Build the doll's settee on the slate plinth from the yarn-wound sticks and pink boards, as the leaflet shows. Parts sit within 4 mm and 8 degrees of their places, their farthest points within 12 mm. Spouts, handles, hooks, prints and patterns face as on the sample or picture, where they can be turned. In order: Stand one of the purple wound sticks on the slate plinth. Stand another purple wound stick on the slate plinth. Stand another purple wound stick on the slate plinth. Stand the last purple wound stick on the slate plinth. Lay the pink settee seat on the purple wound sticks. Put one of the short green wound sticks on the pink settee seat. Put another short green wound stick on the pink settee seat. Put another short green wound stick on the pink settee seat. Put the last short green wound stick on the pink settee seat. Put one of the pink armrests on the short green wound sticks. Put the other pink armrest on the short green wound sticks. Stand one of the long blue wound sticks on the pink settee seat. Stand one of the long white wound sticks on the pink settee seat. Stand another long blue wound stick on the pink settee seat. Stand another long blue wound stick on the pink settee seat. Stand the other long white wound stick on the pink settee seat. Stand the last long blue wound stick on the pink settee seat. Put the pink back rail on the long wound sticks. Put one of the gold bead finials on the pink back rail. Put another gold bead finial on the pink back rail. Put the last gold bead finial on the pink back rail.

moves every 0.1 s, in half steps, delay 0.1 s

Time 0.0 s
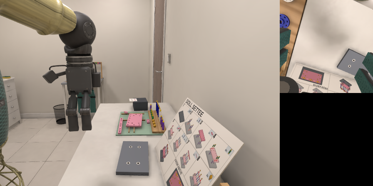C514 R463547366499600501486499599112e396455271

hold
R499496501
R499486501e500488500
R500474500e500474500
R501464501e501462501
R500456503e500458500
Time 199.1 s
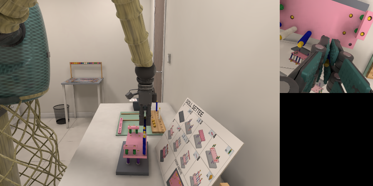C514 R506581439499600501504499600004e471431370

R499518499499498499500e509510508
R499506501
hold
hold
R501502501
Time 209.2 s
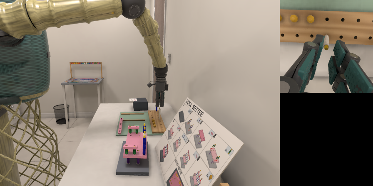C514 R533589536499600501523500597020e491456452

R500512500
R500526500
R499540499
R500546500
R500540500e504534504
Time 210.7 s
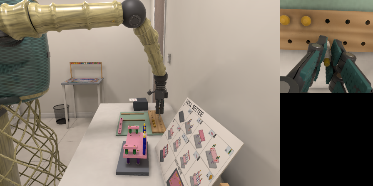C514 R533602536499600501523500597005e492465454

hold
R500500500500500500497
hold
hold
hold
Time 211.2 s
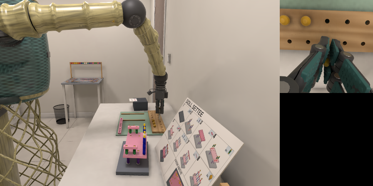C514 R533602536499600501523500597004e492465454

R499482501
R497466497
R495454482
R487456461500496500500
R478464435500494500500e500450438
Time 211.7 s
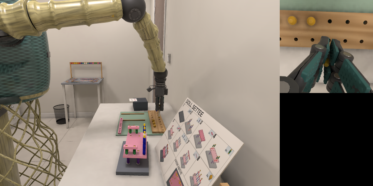C514 R532595534499600501523500597004e492460452

R470472411500494500500e499448424
R467478400500494500500e496448418
R467478400499494501500e493452418
R467480400499494501500e490458418
R468480398499494501500e487460419
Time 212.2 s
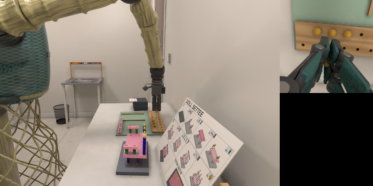C514 R524588509500600501517499599004e491446433

R467480400499494501500e483458420
R468480398499494501500e480462417
R467480400499494501500e477464418
R467482400499494501500e474468415
R465480398499494501500e470466417
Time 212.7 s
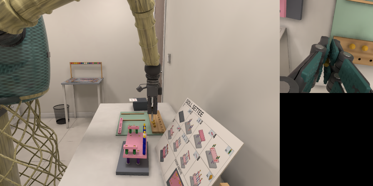C514 R516583482500600501511499599004e486435411

R466480397499494501500e467470414
R467482400500494500500e464474414
R468488404499494501500e465480417
R473502416499494501500e471492434
R478516435499494501500e482504454
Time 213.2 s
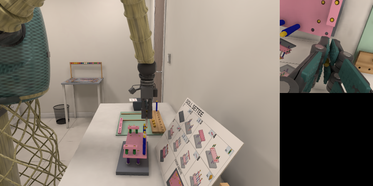C514 R508579455500600501506499600004e478427388

R488526462e498512482
R496528486e509514502
R499520499e509510508
Re504504504
hold
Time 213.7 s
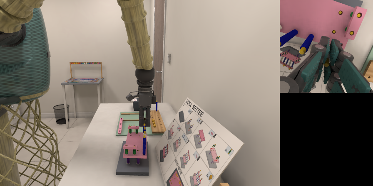C514 R506584448499600501504499600004e477429382

R500498500
hold
R501504501
R499506501
R499506501
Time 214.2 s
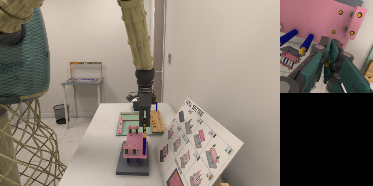C514 R506585448499600500504500600004e477430382

R500504500
hold
R499502501500506500500
R499502501500544500500e502492515
R499500501499584499500e503484527
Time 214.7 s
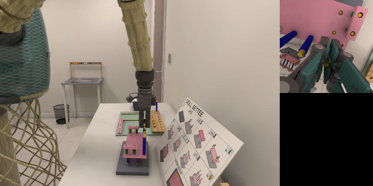C514 R506586448499600500509500600004e478430383

R501498501499604499500
R500500500500594500500
R499500501500520500500e500498506
R499502501500438500500
R499502499500400500500e498526460
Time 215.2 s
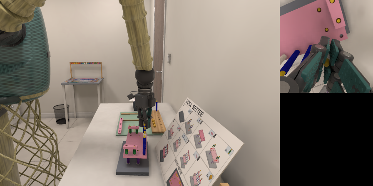C514 R506586448500600500558500582004e478426390

R500502500500392500500
R499502501500392500500e497522468
R500500503499392499500e497520473
R499500501499392499500
R499502501500406497500e498512485
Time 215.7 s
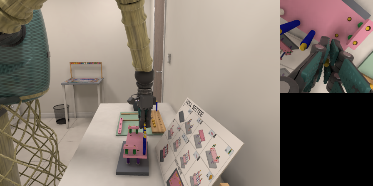C514 R506586448500600500463500593004e477432381

R499502501500476497500
R497502500501554499500e500494506
R497502500501592499500
R499502501503598497500e502488518
R499502501503598497500
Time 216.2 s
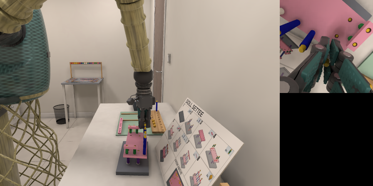C514 R506587448502600500479500598004e477432381

R497502500504598498500
R497500500503600500500e502488518
R499500501503600500500
R500502500504572498500
R500502500500496497500e500500503
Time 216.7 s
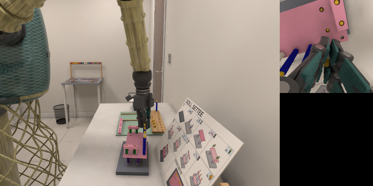C514 R505587448504600500563498577004e478428387

R497502500496426499500e501508490
R497502500494398500500e499508489
R499502501494392500500
R499502501493394499500e501508496
R499502501493396499500
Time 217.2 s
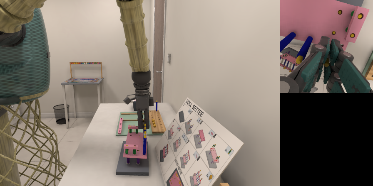C514 R505587448505600500498500600004e478429386

R499502501494398500500e500506492
R500502500496410502500
R500502500500482500500
R500502500503558500500e501500501
R499502501506596500500
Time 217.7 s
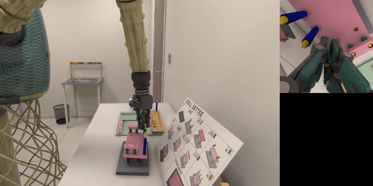C514 R505588448506600500447503585004e478429386

R499502501506604500500e502498504
R499500501506604500500
R500502500506604500500e502498504
R500502500506604500500
R499500501506602500500e500498506
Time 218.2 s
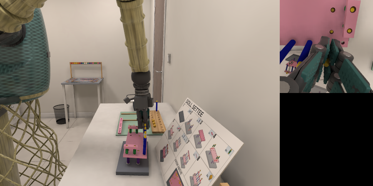C514 R505588448505600500539498592004e478429387

R499500501503550500500
R499500501500468500500
R499500501496414502500e501504493
R499500501494398500500e501506490
R500500500494400500500e500506492
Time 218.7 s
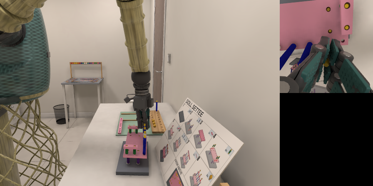C514 R505588448505600500532498595004e478429387

R500500500496404502500e498508487
R503500500496408504500e499512486
R503500500496408504500e499516483
R503500500496410504500
R501500501499466504500e501510490
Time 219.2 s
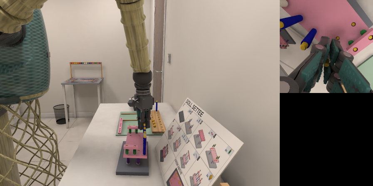C514 R505588448503600500447501585004e478431384

R501500501502546504500
R500500500500594503500e502490513
R500500500500606503500
R499500501500576500500
R499500501500534500500
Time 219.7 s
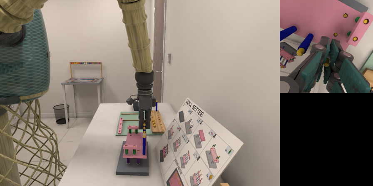C514 R506588448499600500496500600004e478431385

hold
R500500500
R500500500500498500514
hold
hold
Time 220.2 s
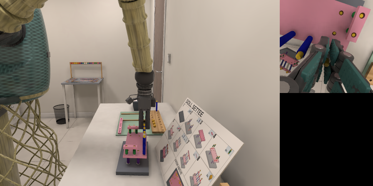C514 R506588448500600500503500600011e478429387

hold
hold
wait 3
R499482501e492492488
R499464501e484480482
R500440503e473466476
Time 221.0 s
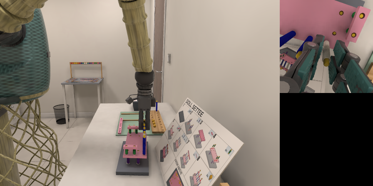C514 R506587448500600500503500600020e478429386

R499428507e469460475
R506430529500502500500e478464494
R511446553500504500500e496474523
R518470578499504501500e516490554
R523490597499504501500e529504575
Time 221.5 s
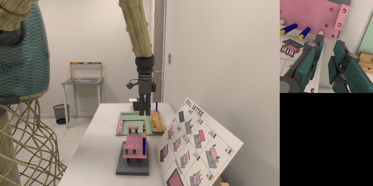C514 R507570453500600501505499600020e473420384

R522504604500504500500e535514583
R522512604501504499500e534520585
R522516601501504499500e533524586
R522516601500504500500e528526585
R522514604500506500500e525528582
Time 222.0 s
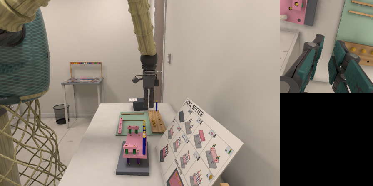C514 R512571480499600500508500600020e481423406

R521516602e522530580
R522516601501504499500e520530580
R522516601501504499500e517534580
R524516602501504499500e514536580
R524516602501506499500e510536579
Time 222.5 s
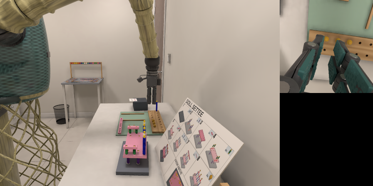C514 R518575508499600500512501599020e486432429

R521514602e508540577
R521514602501504499500
R524514602501504499500
R522516601501504499500e501550576
R521516602501504499500
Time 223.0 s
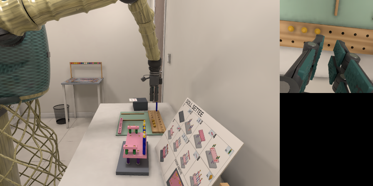C514 R523579536499600500517500599020e488443451

R522516601501506499500
R524516602
R522516601501504499500e488566578
R520518591501504499500
R518522578501504499500
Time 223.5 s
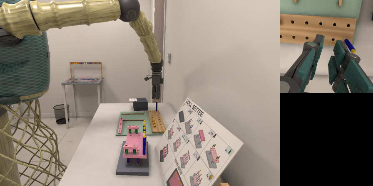C514 R528584564498600500521500598020e485459473

R514524553
R507522528
R503514508
R503504500
hold
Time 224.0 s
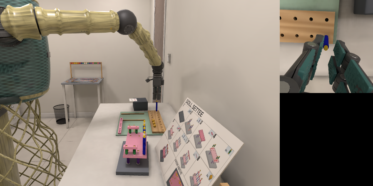C514 R531589576498600501523500597020e482470484

hold
R499512499500502500500
R501526499
R501540499
R501544499e500536503
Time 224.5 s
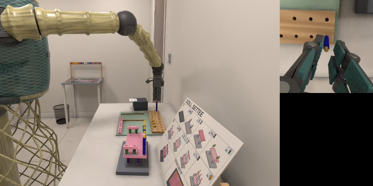C514 R531592576498600501523500597020e482472485

R500538500e500534506
R500528500e499524504
R497520500e500518503
R500514500
hold
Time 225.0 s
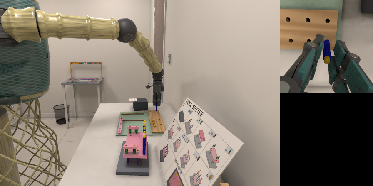C514 R531601576498600501523500597020e482480486

hold
R500498500500500500486
hold
hold
hold
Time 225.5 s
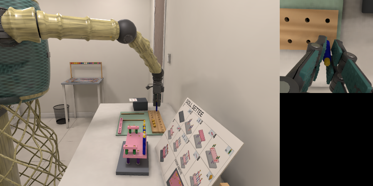C514 R531602576498600501523499597006e482481486

hold
R500500500500500500497
hold
hold
R500484500
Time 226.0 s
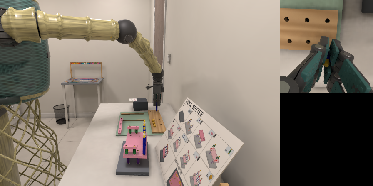C514 R531602576498600501523499597004e482481486

R499468499
R495456485
R490458464500498500500
R487466437500496500500
R480476415500496500500e525438428
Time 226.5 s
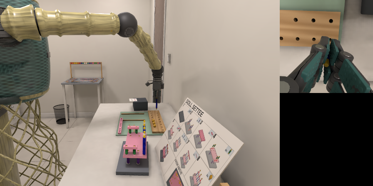C514 R530594572499600501523499597004e483472482

R478482402499494501500e521438417
R476484398499494501500e517440418
R476486398499496501500e512442422
R475486399499496501500e507444420
R476486398499496501500e506450422
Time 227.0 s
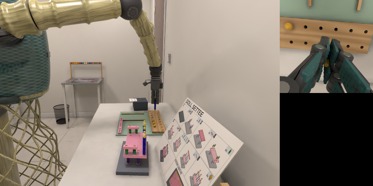C514 R525589547500600501518499598004e488454462

R476484398499494501500e503452422
R476486398e500456422
R475486399499496501500e496458424
R475484399499494501500e493458424
R475484399499494501500e492462423
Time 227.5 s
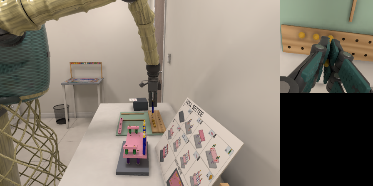C514 R519585520500600501514499599004e489441441

R475486399499496501500e489464423
R475486399499496501500e486466423
R478486399499494501500e483466423
R477484401e480466420
R477486401500496500500e478470420
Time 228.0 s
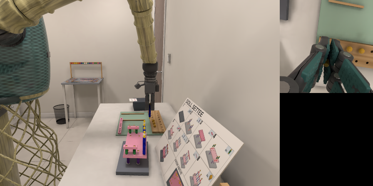C514 R514581493500600501509499600004e486431420

R475486399499494501500e476474422
R477488401499494501500e475478421
R478492405e473482422
R479506419497496500500e481494440
R484520437e491504462
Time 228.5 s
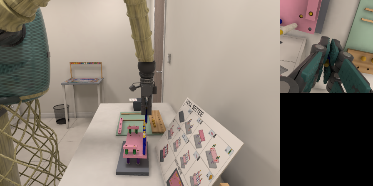C514 R508578466500600501505499600004e479424398

R493530466500498500500e502512489
R498530490e509516505
R500518500
hold
hold
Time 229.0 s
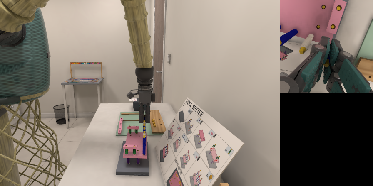C514 R506584457500600501503499600004e479427394

hold
R500504500
R500508500
R499506501
R499504501
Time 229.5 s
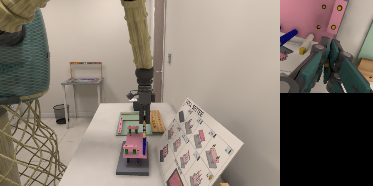C514 R506585457500600501503499600004e480427395

hold
R500502500500506500500
R500502500500544500500e501490520
R499500501500584500500e502480540
R499498501500604500500
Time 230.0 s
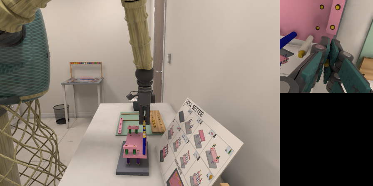C514 R506586456500600501517499599004e480427397

R499500501499594501500e500476551
R499500501499520501500e500500508
R500500500500438500500e501520463
R500502497500398500500e501530445
R500502497500392500500
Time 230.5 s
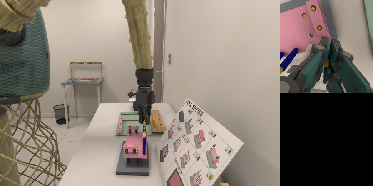C514 R506586457499600500549500587004e480424402

R499500501499392499500e499524456
R497500503500392497500
R499502501500392497500e500520470
R500502500499406499500
R499502501499480499500e500504497
